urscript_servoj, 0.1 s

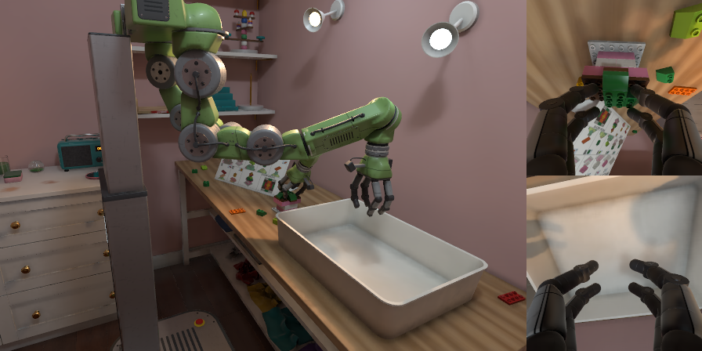R joints 30 -2 78 37 119 148 7, 482 -431 216, 0 0 -100, 14 99 0, 41, tips 18 -28 147, 18 29 147, -18 28 146, -18 -28 146. L joints -35 24 32 35 97 141 157, 518 24 99, 0 54 -84, -100 -3 -2, 42, tips 18 29 147, 18 -30 147, -18 -28 147, -18 27 146. Torso joints 730. Base. Camera -176 -1011 562, 46 84 -31, 88 -47 3
servoj([0.5242, -0.0345, 1.3646, 0.6413, 2.0852, 2.5875, 0.1295]) # right
rq_move(172) # right
set_thumb([0.018, -0.028, 0.147]) # right
set_index([0.018, 0.029, 0.147]) # right
set_middle([-0.018, 0.028, 0.146]) # right
set_ring([-0.018, -0.028, 0.146]) # right
servoj([-0.6156, 0.4163, 0.5656, 0.6160, 1.6917, 2.4659, 2.7362]) # left
rq_move(169) # left
set_thumb([0.018, 0.029, 0.147]) # left
set_index([0.018, -0.030, 0.147]) # left
set_middle([-0.018, -0.028, 0.147]) # left
set_ring([-0.018, 0.027, 0.146]) # left
set_torso([0.730])
set_base([0.000, 0.000, 0.0000])

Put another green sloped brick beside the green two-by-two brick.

servoj([0.5244, -0.0357, 1.3655, 0.6417, 2.0851, 2.5877, 0.1292]) # right
rq_move(171) # right
servoj([-0.6172, 0.3837, 0.6378, 0.6066, 1.6455, 2.5209, 2.6808]) # left
rq_move(162) # left
set_thumb([0.018, 0.031, 0.147]) # left
set_index([0.018, -0.031, 0.146]) # left
set_middle([-0.018, -0.031, 0.147]) # left
set_ring([-0.018, 0.037, 0.147]) # left
set_base([0.000, 0.000, 0.0001])
